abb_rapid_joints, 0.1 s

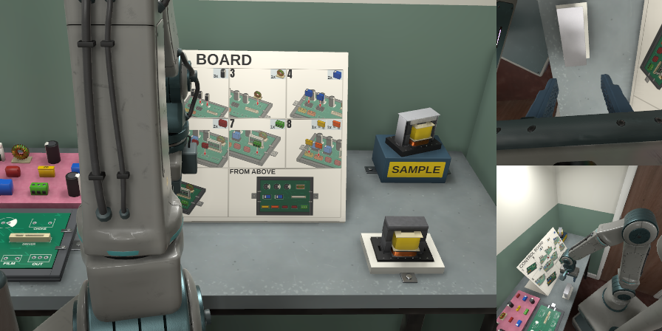R joints -44 5 -10 137 1 38 89, 320 178 115, 1 0 -100, 82 58 1, 56. Torso joints 444. Camera -239 -298 672, 72 44 -54, 54 -84 3
MoveAbsJ [-44.0,4.6,-9.6,137.3,0.7,37.8,88.7], vmax, fine, tool0;
g_MoveTo 55.7;
Set_torso [443.8];

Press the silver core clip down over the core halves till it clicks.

MoveAbsJ [-48.2,5.5,-6.2,137.8,0.9,36.4,96.1], vmax, fine, tool0;
